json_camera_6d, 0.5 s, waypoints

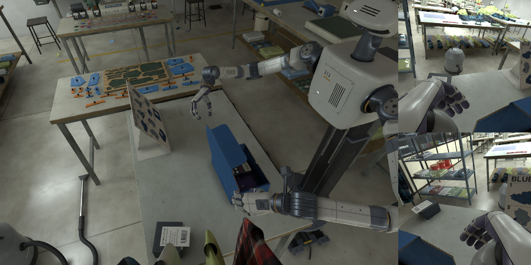R 26 -85 1142, 30 95 4, -92 30 -25, 42, tips 15 19 124, 21 75 125, 4 76 125, -12 76 122, -28 78 109. L 166 216 839, -13 1 99, 97 -19 13, 42, tips 15 -19 124, 21 -75 125, 4 -75 126, -12 -76 122, -28 -78 110. Base. Camera 1799, -4 -70 -71
{"right": {"position": [0.026, -0.085, 1.142], "rotation": [0.250, -0.043, -0.967, -0.920, 0.301, -0.251], "gripper": 0.042, "thumb": [0.015, 0.019, 0.124], "index": [0.021, 0.075, 0.125], "middle": [0.004, 0.076, 0.125], "ring": [-0.012, 0.076, 0.122], "little": [-0.028, 0.078, 0.109]}, "left": {"position": [0.166, 0.216, 0.839], "rotation": [-0.190, -0.982, -0.013, 0.973, -0.190, 0.133], "gripper": 0.042, "thumb": [0.015, -0.019, 0.124], "index": [0.021, -0.075, 0.125], "middle": [0.004, -0.075, 0.126], "ring": [-0.012, -0.076, 0.122], "little": [-0.028, -0.078, 0.110]}, "base": [0.000, 0.000, 0.000]}

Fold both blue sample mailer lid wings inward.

{"right": {"position": [0.035, -0.054, 1.144], "rotation": [0.250, -0.043, -0.967, -0.920, 0.301, -0.251], "gripper": 0.029, "thumb": [0.015, 0.025, 0.124], "index": [0.021, 0.071, 0.125], "middle": [0.004, 0.070, 0.125], "ring": [-0.012, 0.070, 0.122], "little": [-0.028, 0.073, 0.109]}, "left": {"position": [0.160, 0.217, 0.871], "rotation": [-0.190, -0.982, -0.013, 0.973, -0.190, 0.133], "gripper": 0.029, "thumb": [0.015, -0.024, 0.124], "index": [0.021, -0.071, 0.125], "middle": [0.004, -0.070, 0.126], "ring": [-0.012, -0.070, 0.122], "little": [-0.028, -0.074, 0.110]}, "base": [0.000, 0.000, 0.000]}
